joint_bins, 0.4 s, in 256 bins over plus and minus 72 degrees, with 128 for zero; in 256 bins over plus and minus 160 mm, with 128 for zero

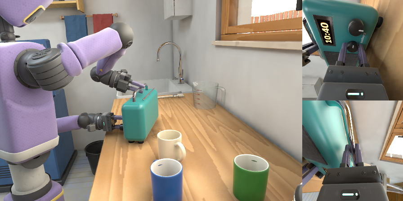R joints 118 22 -134 115 -115 110 66, 382 -218 183, 40 -84 -37, 10 -36 93, 12. L joints 16 1 -45 84 97 -31 2, 316 -174 56, 26 -96 0, 0 0 -100, 27. Torso joints 408. Camera -326 -670 372, 83 48 -28, 48 -87 -6

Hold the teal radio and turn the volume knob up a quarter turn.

128 128 128 128 128 128 128 88 128 128 127 129 127 129 130 157 128
